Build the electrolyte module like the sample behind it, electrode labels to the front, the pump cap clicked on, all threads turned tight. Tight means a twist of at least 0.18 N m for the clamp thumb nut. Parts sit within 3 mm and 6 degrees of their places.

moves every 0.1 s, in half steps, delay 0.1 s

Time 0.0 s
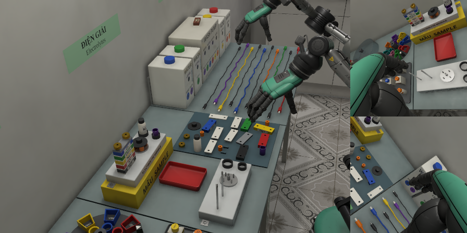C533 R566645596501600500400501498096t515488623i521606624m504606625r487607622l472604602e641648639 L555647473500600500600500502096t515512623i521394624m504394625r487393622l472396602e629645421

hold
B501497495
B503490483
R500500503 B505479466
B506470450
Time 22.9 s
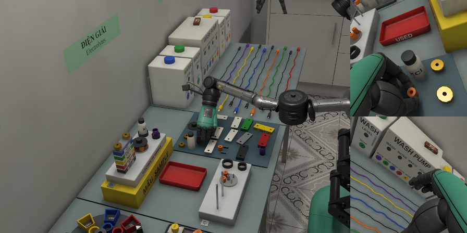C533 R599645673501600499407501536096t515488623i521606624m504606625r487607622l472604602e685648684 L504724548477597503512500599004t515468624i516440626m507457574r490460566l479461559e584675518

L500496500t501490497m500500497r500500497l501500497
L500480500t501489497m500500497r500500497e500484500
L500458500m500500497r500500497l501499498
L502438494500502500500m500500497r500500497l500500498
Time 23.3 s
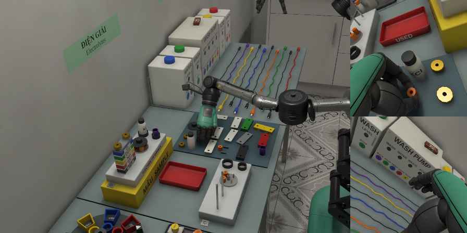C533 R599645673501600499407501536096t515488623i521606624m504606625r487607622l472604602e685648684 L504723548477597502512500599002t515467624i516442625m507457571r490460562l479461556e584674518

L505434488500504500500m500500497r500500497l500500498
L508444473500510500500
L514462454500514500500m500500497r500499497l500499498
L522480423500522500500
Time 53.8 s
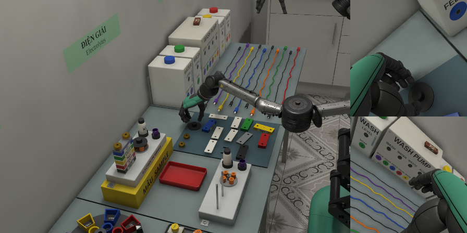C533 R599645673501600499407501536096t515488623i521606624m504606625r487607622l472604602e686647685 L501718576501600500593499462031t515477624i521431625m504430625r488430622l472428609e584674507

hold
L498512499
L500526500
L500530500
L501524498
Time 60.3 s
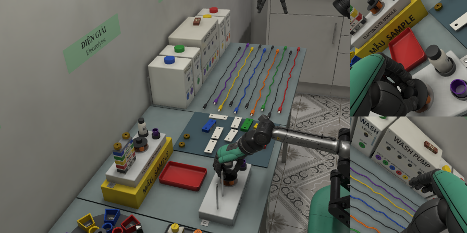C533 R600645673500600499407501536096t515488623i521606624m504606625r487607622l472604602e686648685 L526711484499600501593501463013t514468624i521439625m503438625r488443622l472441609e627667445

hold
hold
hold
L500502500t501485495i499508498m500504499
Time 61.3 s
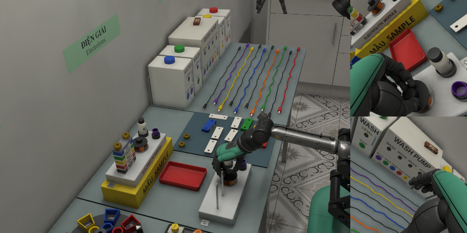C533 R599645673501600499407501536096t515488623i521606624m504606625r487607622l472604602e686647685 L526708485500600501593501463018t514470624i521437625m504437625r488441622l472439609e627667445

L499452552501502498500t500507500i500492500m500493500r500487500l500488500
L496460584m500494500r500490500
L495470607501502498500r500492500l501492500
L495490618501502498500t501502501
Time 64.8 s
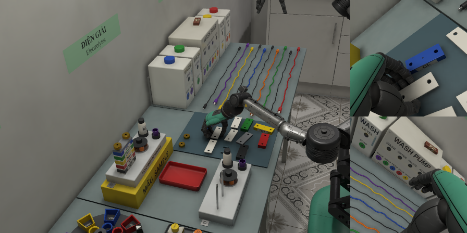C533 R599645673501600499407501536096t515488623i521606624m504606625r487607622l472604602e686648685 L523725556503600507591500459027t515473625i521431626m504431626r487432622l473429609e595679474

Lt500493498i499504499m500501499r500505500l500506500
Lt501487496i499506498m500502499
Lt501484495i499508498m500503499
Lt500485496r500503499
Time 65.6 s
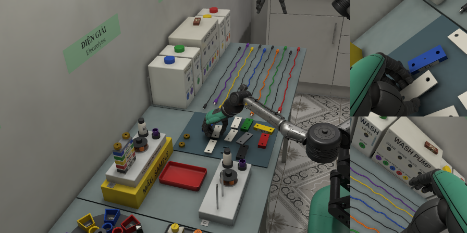C533 R599645673501600499407501536096t515488623i521606624m504606625r487607622l472604602e686648685 L523722555503600507591500459024t516471624i520432625m504432625r487435622l473435609e595679474

L494448434e522472463
L492446406
L491446386500502500500
L489442379t499487496
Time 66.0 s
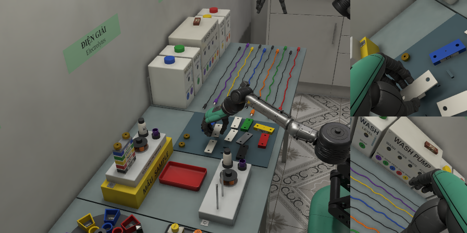C533 R599645673501600499407501536096t515488623i521606624m504606625r487607622l472604602e686647685 L522711540503600507591500458024t516471624i520432625m504432625r487435622l473435609e599674467

L487442378500502500500
L487444378498502499500
L489448376498502499500
L490456375500502500500
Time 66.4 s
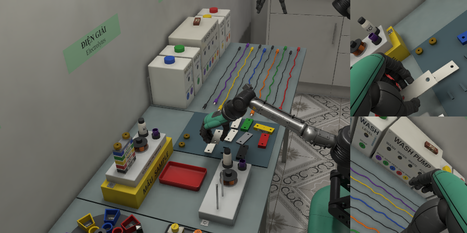C533 R599645673501600499407501536096t515488623i521606624m504606625r487607622l472604602e686647685 L519699515504600507590500456024t516471624i520432625m504432625r487435622l473435609e608670457

L488464370500502500500
L487468369500502500500t498487497i501508498
L488470370500504500500
L488472373
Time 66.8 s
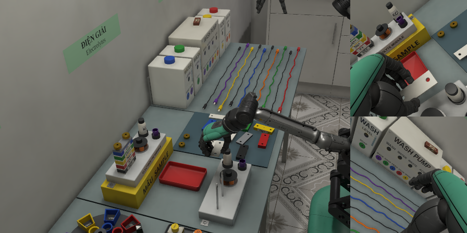C533 R599645673501600499407501536096t515488623i521606624m504606625r487607622l472604602e686647685 L517692488504600507589500455024t515472624i521432625m504432625r487435622l473435609e614668453

L489482382
L491498397
R500500500 L495510421498502499500
L495514445e495496506
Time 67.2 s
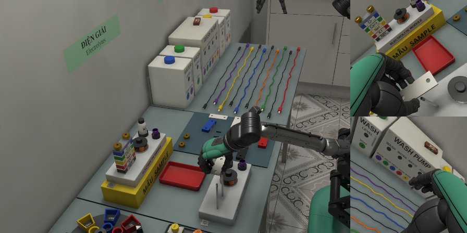C533 R599645673501600499407501536096t515488623i521606624m504606625r487607622l472604602e686647684 L516689464504600508589500454024t514472624i522432625m504432625r487434622l473435609e613667453

L495512469e499496504
L499504486499500502500e501496498
L500500497
Lt500487496i499507499r501504498
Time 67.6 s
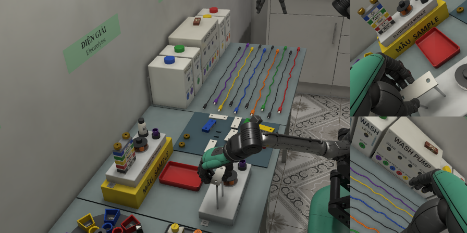C533 R599645673501600499407501536096t515488623i521606624m504606625r487607622l472604602e686647685 L515691459504600507588500453024t514472624i522432625m504432625r487434622l473435609e612667454

hold
L500500500
L503504500500498500500t500487497m500503499r500502499
L504508498502496501500
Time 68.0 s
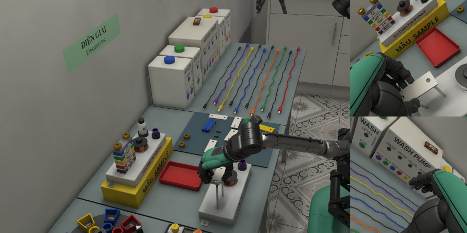C533 R599645673501600499407501536096t515488623i521606624m504606625r487607622l472604602e686647685 L515691459504600507588500453024t515472624i521432625m504433625r487435621l473435609e612667454

L504510498
L500508500
L500508500
hold
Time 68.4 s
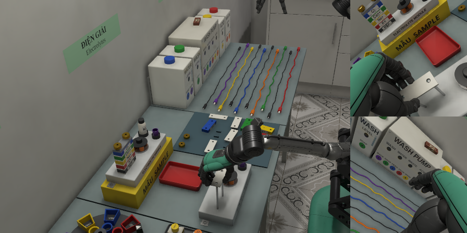C533 R599645673501600499407501536096t515488623i521606624m504606625r487607622l472604602e686647685 L515693458503600508589501455024t515472624i521432625m504433625r487434621l473435609e614667452

L500502500
hold
hold
L500506500
L500514500
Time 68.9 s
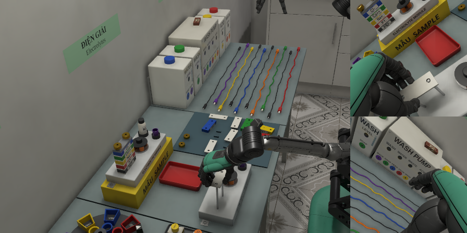C533 R599645673501600499407501536096t515488623i521606624m504606625r487607622l472604602e686647685 L515694458503600508589501455024t515472624i521432625m504433625r487434621l473435609e614667452

L500524500
L500530500
L500536500
L500536500
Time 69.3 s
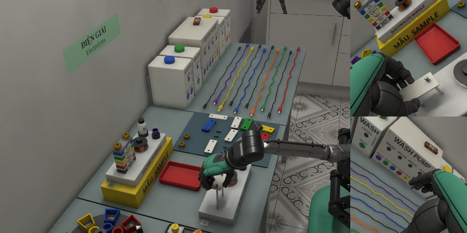C533 R599645673501600499407501536096t515488623i521606624m504606625r487607622l472604602e686647685 L516698458503600508589501455024t515472624i521432626m504433624r487434621l473435609e615668452

L500534500
L500532500
L500532500
L500534500
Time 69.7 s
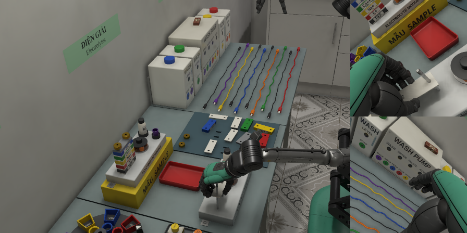C533 R599645673501600499407501536096t515488623i521606624m504606625r487607622l472604602e686647685 L516706458503600508589501455024t515472624i521432625m504433624r487434621l473435609e616669451

L500534500
L500532500
L499526502
L499518502
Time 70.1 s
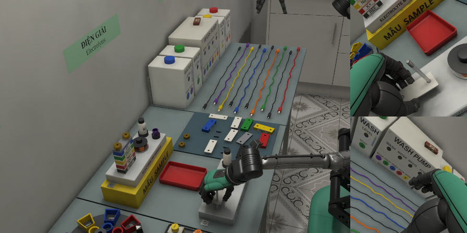C533 R599645673501600499407501536096t515488623i521606624m504606625r487607622l472604602e686647685 L516713458503600508589501455024t515472624i521432625m504433624r487434621l473435609e617670450

L500508500
L500502500
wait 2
Lt500493498i500504499m500501499r500501500
L500498500t500501500i500501500m500501500r500501500
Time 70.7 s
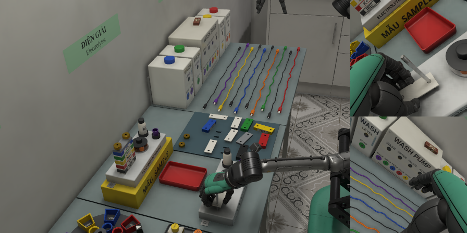C533 R599645673501600499407501536096t515488623i521606624m504606625r487607622l472604602e686647685 L516715458503600508589501455024t515472624i521432625m504433624r487434621l473435609e617671450

Li500499500m500499500r500499500l500499500
L500494500t500501500i500498500m500498500r500498500l500498500
L502480504t500501500i500497500m500497500r500497500l500497500
L505464512t500502500i500497500m500497500r500497500l500496500
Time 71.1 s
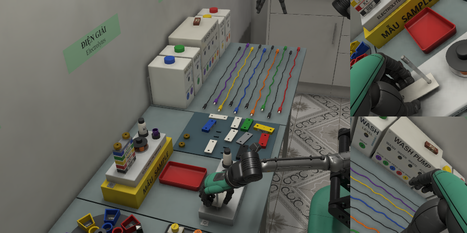C533 R599645673501600499407501536096t515488623i521606624m504606625r487607622l472604602e686647685 L515714459503600508589501455028t515475625i521431626m504431624r487433621l473434609e617670450

L513456530t500503500r500497500
L523456549498500499500t500504500r500497500l500493500
L535460576498498499500t500502500m500499501r500497500
L545462600
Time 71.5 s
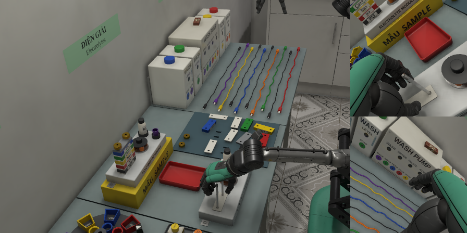C533 R599645673501600499407501536096t515488623i521606624m504606625r487607622l472604602e686647685 L518707464503600507589500455033t515477625i521428626m504429624r487430621l473429610e620669449

L551462616499498502500
L552462620
L555470622498498499500
L554482621498498499500
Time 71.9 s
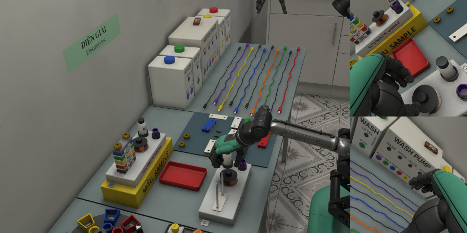C533 R599645673501600499407501536096t515488623i521606624m504606625r487607622l472604602e686647685 L529698490502600506590501456035t515478625i521428626m504428625r487428621l473425609e625666446

L547498610
L541516596500498500500
L535542581
L532564570
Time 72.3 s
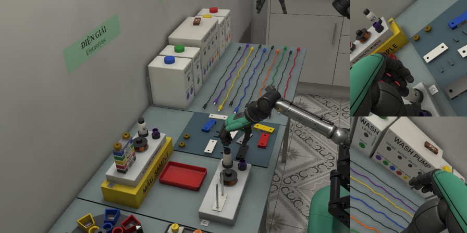C533 R599645673501600499407501536096t515488623i521606624m504606625r487607622l472604602e686647684 L537698510502600505590500457035t515478625i521428626m504428625r487428621l473425609e624667446

L525576559
L520576550500498500500
L517562536
L512542523
